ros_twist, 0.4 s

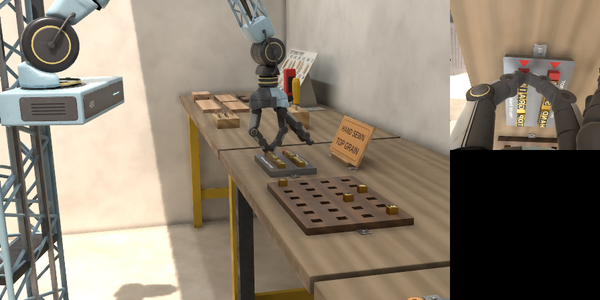R 600 264 37, 0 -1 -100, 96 28 0, 0, tips 0 -11 176, 30 118 163, 0 8 178, -30 119 162. Camera 630 -1322 402, -10 97 -23, 99 9 -3

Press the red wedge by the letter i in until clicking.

twist: {linear: {x: 0.000, y: -0.002, z: -0.026}, angular: {x: 0.00, y: 0.00, z: 0.00}}
gripper: {position: 0.000}
thumb: {thumb_x: 0.000, thumb_y: 0.009, thumb_z: -0.004}
index: {index_x: 0.000, index_y: -0.023, index_z: 0.016}
middle: {middle_x: 0.000, middle_y: -0.013, middle_z: -0.006}
ring: {ring_x: 0.000, ring_y: -0.019, ring_z: 0.012}
